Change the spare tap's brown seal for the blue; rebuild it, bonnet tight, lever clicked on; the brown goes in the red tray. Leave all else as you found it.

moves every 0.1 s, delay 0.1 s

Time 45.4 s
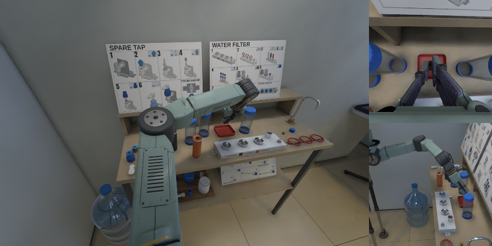C535 R555604414495585552598495517007e481560334

R503520503
R504528504
R504527503
R502522502
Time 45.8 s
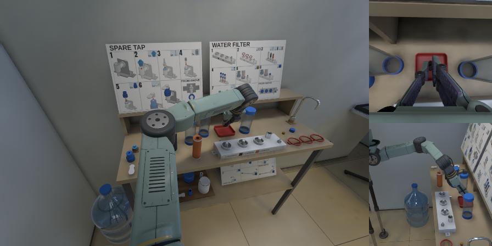C535 R556610415495585552598495517007e482563335

R501514501
R500507500
R500503500500500500519
hold
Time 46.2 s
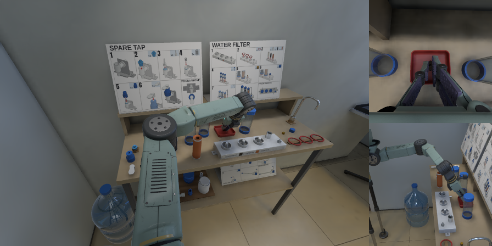C535 R556617415495585552598495517007e482566336

hold
hold
hold
hold
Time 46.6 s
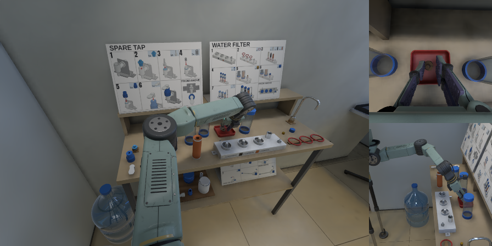C535 R556618415495585552598495517026e482566336

hold
hold
R500487500
R500472500
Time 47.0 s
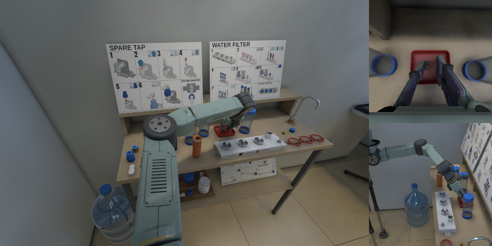C535 R556617415495585552598496517026e482566336

R500455500
R499448499
R496446499499498499500
R491448497499497498500
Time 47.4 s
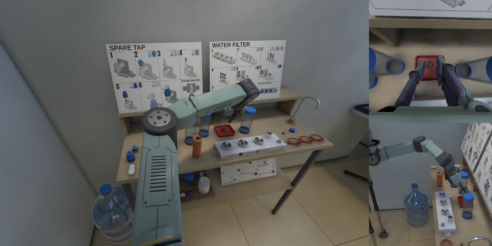C535 R556599415495585552598495517026e484556334

R478456494497495497500
R463466490496493496500
R452477487495491495500
R447485485494491494500
